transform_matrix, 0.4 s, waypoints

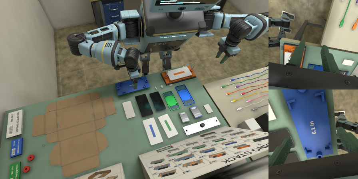R 353 -274 82, -1 1 -100, -99 -16 1, 102. L 338 262 172, 0 0 -100, 99 14 0, 36. Base. Camera 901 -342 867, -52 7 -85, 14 99 0
right matrix: 0.159 -0.987 -0.007 0.353 -0.987 -0.159 0.005 -0.274 -0.006 0.006 -1.000 0.082; gripper: 0.102
left matrix: -0.137 0.991 0.003 0.338 0.991 0.137 0.000 0.262 -0.001 0.003 -1.000 0.172; gripper: 0.036
base: 0.000 0.000 0.000

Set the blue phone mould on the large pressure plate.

right matrix: 0.159 -0.987 0.003 0.353 -0.987 -0.159 -0.002 -0.274 0.003 -0.003 -1.000 0.033
left matrix: -0.136 0.991 0.003 0.338 0.991 0.136 0.000 0.262 0.000 0.003 -1.000 0.172
